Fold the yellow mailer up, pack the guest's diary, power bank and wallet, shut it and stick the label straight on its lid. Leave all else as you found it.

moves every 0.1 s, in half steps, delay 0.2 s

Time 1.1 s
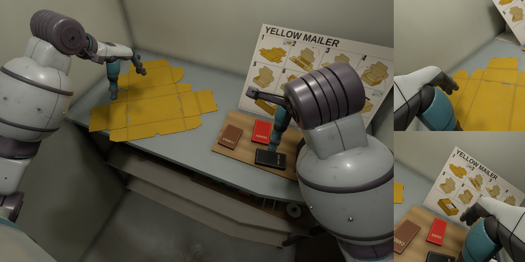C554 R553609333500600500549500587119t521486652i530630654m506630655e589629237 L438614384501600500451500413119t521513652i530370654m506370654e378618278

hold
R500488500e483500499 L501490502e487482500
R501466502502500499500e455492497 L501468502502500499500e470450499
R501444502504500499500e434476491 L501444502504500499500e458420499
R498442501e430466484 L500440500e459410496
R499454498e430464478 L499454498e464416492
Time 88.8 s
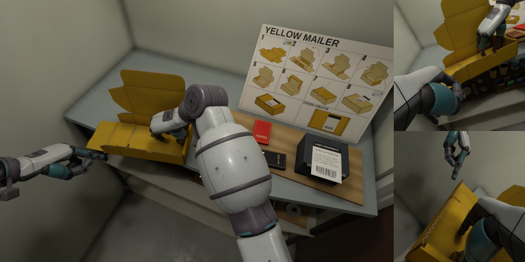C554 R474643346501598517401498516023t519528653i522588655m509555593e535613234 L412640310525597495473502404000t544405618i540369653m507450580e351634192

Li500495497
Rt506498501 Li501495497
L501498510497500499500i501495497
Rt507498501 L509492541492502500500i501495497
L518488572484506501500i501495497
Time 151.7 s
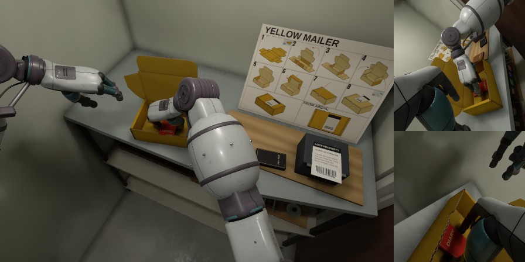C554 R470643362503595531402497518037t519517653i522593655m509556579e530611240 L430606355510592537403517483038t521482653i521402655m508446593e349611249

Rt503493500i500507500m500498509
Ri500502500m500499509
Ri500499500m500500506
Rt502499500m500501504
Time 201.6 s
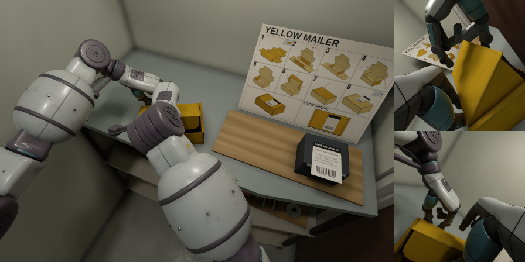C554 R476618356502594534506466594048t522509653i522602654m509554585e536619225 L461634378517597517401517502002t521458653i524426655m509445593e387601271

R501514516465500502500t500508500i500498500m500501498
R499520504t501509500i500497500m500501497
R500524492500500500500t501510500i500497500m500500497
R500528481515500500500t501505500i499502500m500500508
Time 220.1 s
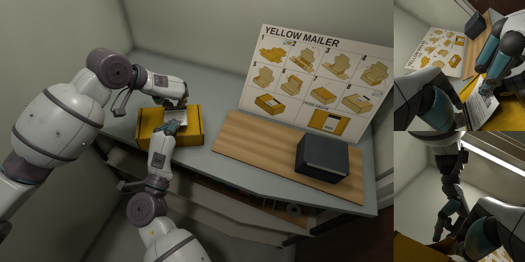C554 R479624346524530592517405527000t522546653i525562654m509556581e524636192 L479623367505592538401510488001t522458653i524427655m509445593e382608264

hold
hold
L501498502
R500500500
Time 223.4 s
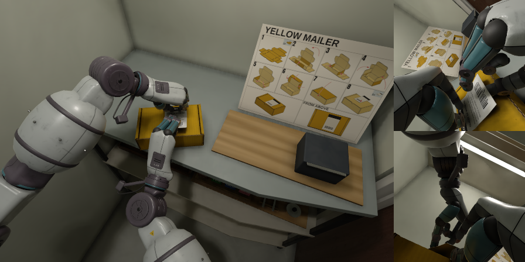C554 R478623346524530592517405527011t521534653i524576655m509555589e524636192 L479627366505592539401510488000t520457652i524427654m509445593e381609263

Rt500502500m500500502 Lt502491498i501509498m500501496
Rt500502501
Rt500502501 Lt502496499i501505498m500500496
Rt500502501 Lt502500501i500500499m500500496
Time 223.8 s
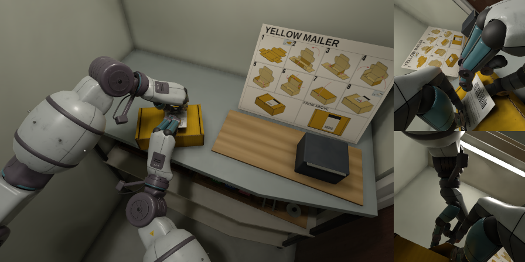C554 R478623346524530592517405527009t521535653i524576655m509555592e524636192 L479627366505592539401510488000t520454652i524429654m509445590e381610262

R499502504 Lt502502501i500498500m500500496
Rt500501500 Lt501503501i499498501m500500496
Lt501508502i499495502m500498505
Lt502509503i499495502m500498505
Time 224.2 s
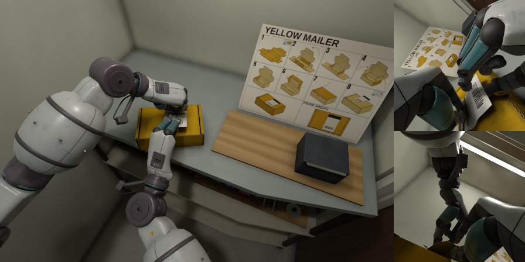C554 R478623346524530592517405526007t522538654i524576655m509555593e524636192 L479627366505592539401510488000t520450651i525432653m509446586e381610262

Lt502510503i499494502
R500502500t500499499 Lt502511503i499494502m500501504
R500502492t499499499 Lt503511503
R499502484 Lt503512503
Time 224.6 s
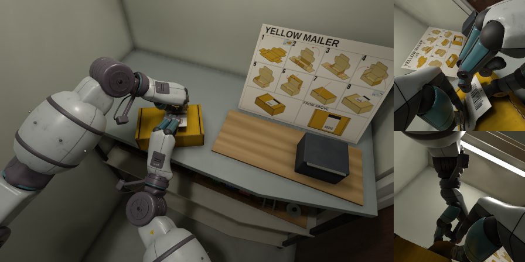C554 R478623346524530592517405526006t522538654i524576655m509555593e524636192 L480627366505592539401511488000t520452652i524428655m509444589e382610262

R500502479 Lt504513503i500499500
R500500479t500501500 Lt503513503i500502499
R500498481t500502500 Lt504514503
R500500479 Lt504514503
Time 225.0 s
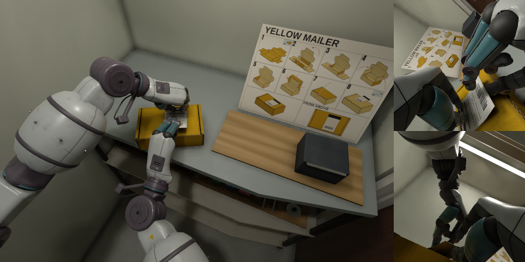C554 R478623343524530592517405527007t521537653i524576655m509555593e525636190 L480627366505592539401511488000t520453652i523424656m509446593e382610262

R500502479 Lt505514503
R500502481
R501502489 Lt505513503
R499500496 Lt505514503
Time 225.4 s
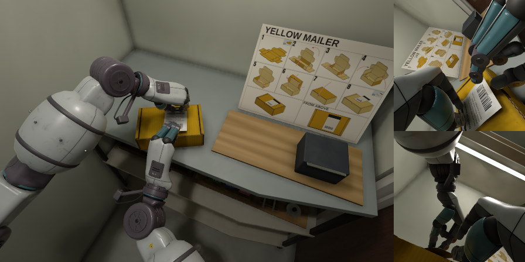C554 R478623339524530592517405527006t521539653i524576655m509555593e526637186 L480627366505592539401511488000t520456652i524426655m509446593e382610262

Lt506514503
hold
hold
hold
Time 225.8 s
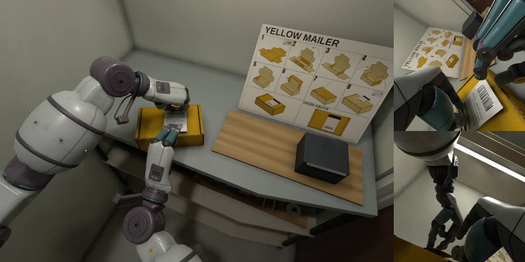C554 R478623337524530592517405527006t521539653i524576655m509555593e526637185 L480627366505592539401511488000t520456653i524426655m509446593e382609262

Lt506515504
R499502503
hold
Lt507515503
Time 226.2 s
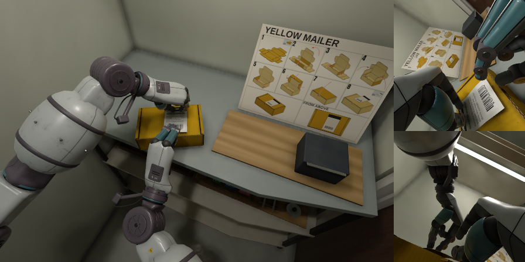C554 R478623337524530592517405527006t521539653i524576655m509555593e526637185 L480627366505592539401511489000t521456653i524426655m509446593e382609262

hold
hold
R495486458 L492502500t507515502
R490468415 L492488496
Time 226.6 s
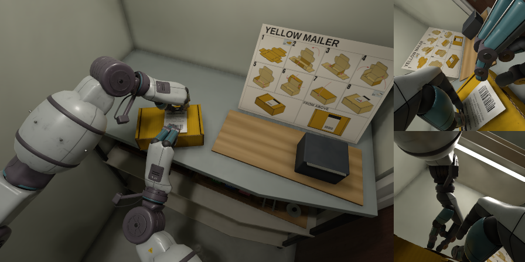C554 R478623337524530592517405527006t521539653i524576655m509555593e526637185 L480626366505592539401511489000t521457654i524426655m509446593e382609263

R492448394 L496484480
R498434406e521498433 L501486464t503505501
R502454441e517496461 L504496459t497493499
R503484476e508498485 L505512461t494488498
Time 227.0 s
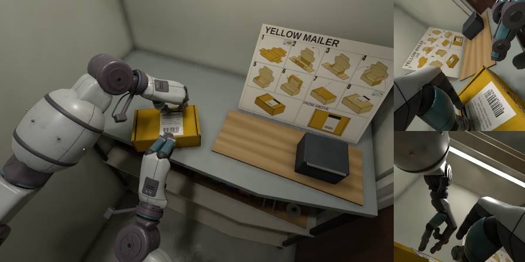C554 R477618324524531592517405527006t521539653i524576655m509555593e528637174 L479625364505592538401510488013t527470655i524426655m509446593e381610263

Re500498500 L504524478t495488498
L500530494
L498524501
L499510498
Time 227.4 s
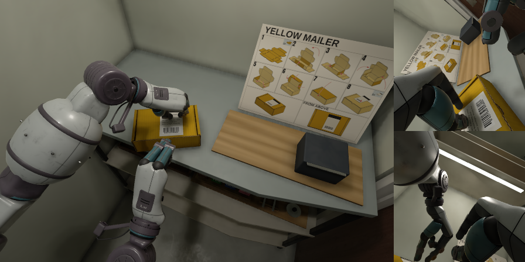C554 R477611317524530592517405527006t521539653i524576655m509555593e530637169 L480625357505592539401510488004t522461654i524426655m509446593e379613259

L501498497
L501484497t502500500
L503480482
L502484466
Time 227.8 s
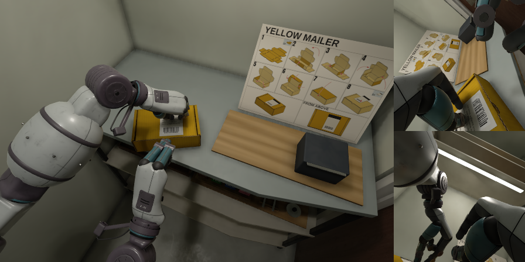C554 R477612316524530592517405527006t521539653i524576655m509555593e530637169 L480627357505592539401510488001t520457653i524426655m509446593e379613258

L504502451
L503510455
L502524472
L501530491
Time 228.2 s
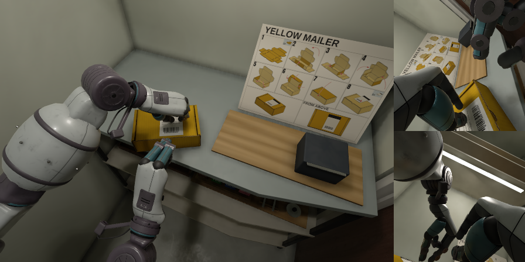C554 R477612317524530592517405527006t521539653i524576655m509555593e530637169 L481624351505592539401510488001t521457653i524426655m509446593e377614256

L500524500
L500506500
L494472502t501501500
L484436503e497486518
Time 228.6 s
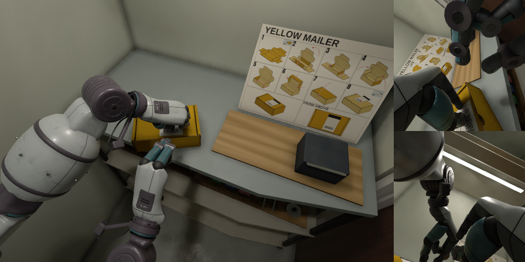C554 R477611317524530592517405526006t521539653i524576655m509555593e530637169 L481627348505592539401510488000t520456653i524426655m509446593e376617253

L453422504
L423442501
L402458501
L398458502
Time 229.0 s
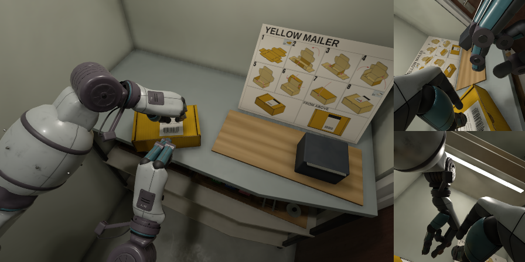C554 R478611317524530592517405526006t521539653i524576655m509555593e530637169 L477617348505592539401510488001t521457653i524426655m509446593e375614256

L400458502
L406462502
L439476500e462492493
L475490499
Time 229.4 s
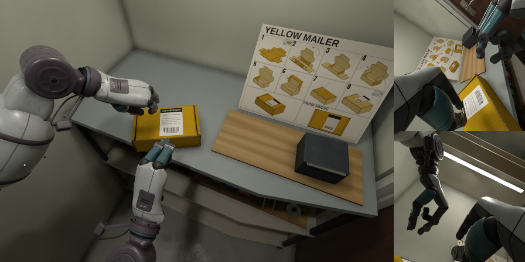C554 R477611317524530592517405527006t521539653i524576655m509555593e531637169 L457609348505592539401511488001t521457653i524426655m509446593e360611255

hold
hold
hold
hold
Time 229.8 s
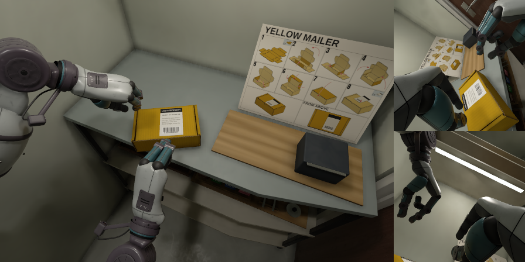C554 R477612317524530592517405527006t521539653i524576655m509555593e530637169 L449605348505592539401511488001t521457653i524426655m509446593e355610254

hold
R497500499 L498502501
R499500498
hold
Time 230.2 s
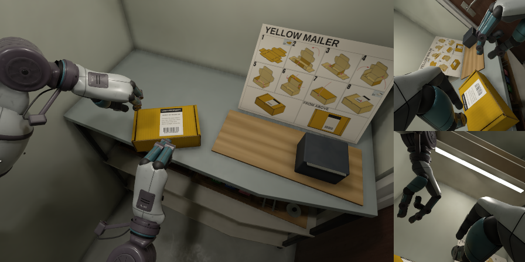C554 R477612317524530592517405527006t521539653i524576655m509555593e530637169 L449605348505592538401510488001t521457653i524426655m509446593e355610254

hold
hold
L521538506500498500500
L542574514500496500500
L551594516500496500500
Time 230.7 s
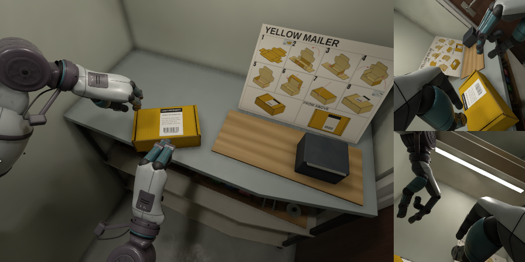C554 R477612316524530592517405527006t521539653i524576655m509555593e530637168 L449606348505592538401510488001t521457653i524426655m509446593e355610254

L542580514502496499500
L526566509
L514554504
L503530503500500500500
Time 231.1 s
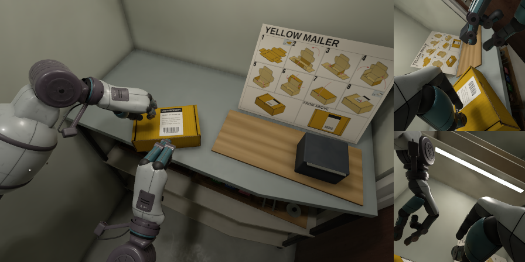C554 R477611317524530592517405527006t521539653i524576655m509555593e530637169 L457621351504592538402510486001t521457653i524426655m509446593e361614251

L503512503
L507506515
L512506526
L515506535
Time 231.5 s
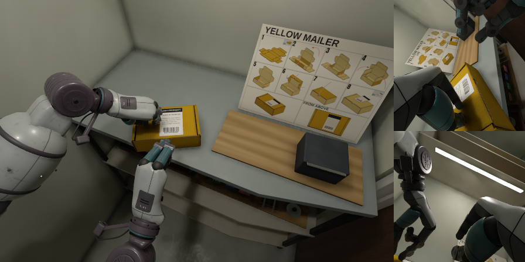C554 R477611316524530592517405527006t521539653i524576655m509555593e530637168 L459627352504592539402510485001t521457653i524426655m509446593e363616250

L516506537
L516506537e529494518
L513508536
L510508524t501501501
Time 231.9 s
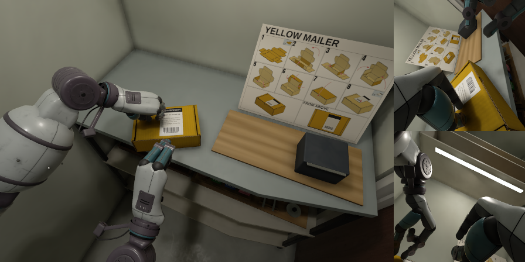C554 R477612316524530592517405527006t521539653i524576655m509555593e530637168 L462627357504592538402510485001t521457653i524426655m509446593e366614254

L504506513
L502492506
L497472503
L485442498
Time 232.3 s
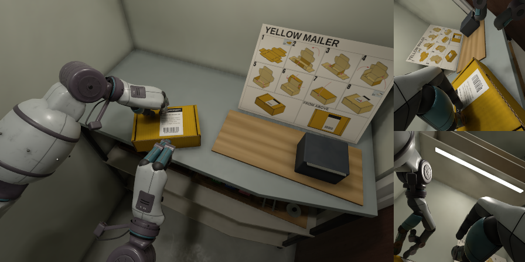C554 R477612316524530592517405527006t521539653i524576655m509555593e530637168 L463627361504592538402510485001t521457653i524426655m509446593e370613256

L467422489
L445424477t500499500
L427434473
L418442471
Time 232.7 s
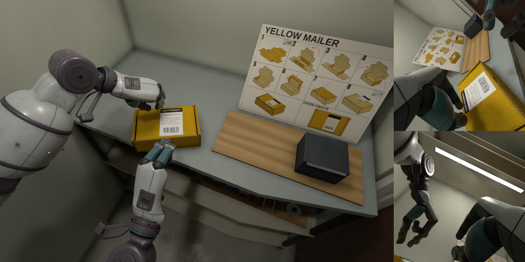C554 R477611317524530592517405527006t521539653i524576655m509555593e530637169 L461617361504592539402510485002t522458654i524426655m509446593e367610259

L421444474
L448464483
hold
hold
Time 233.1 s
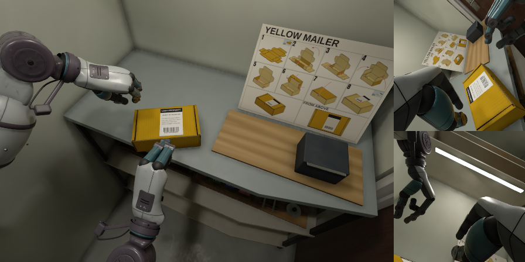C554 R477611317524530592517405527006t521539653i524576655m509555593e531637168 L445605355504592539402511486001t522457654i524426655m509446593e355607257

L503502501
hold
hold
L515520462e504524474
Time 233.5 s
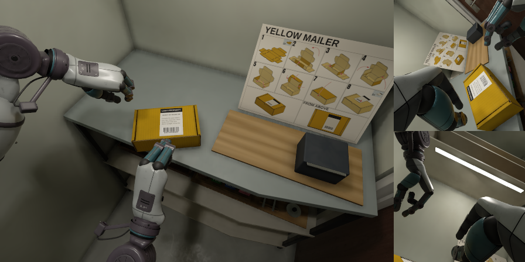C554 R477612317524530592517405527006t521539653i524576655m509555593e530637168 L443603355504592539402510486001t522457654i524426655m509446593e353607256

L535540424
L548556399
L546550404
L540554414
